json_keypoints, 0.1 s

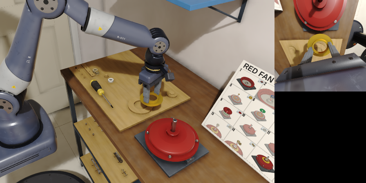R 512 -203 144, 1 1 -100, -97 -25 -1, 53. Base. Camera 52 -738 715, 46 63 -62, 82 -57 3
{"arm": {"points": [511.5, -203.7, 263.8, 547.6, -193.3, 144.0, 476.6, -211.7, 143.5]}, "base": [0.0, 0.0, 0.000]}

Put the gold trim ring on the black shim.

{"arm": {"points": [511.4, -262.1, 277.0, 543.5, -252.2, 156.9, 478.6, -270.5, 157.0]}, "base": [0.0, -0.2, 0.000]}
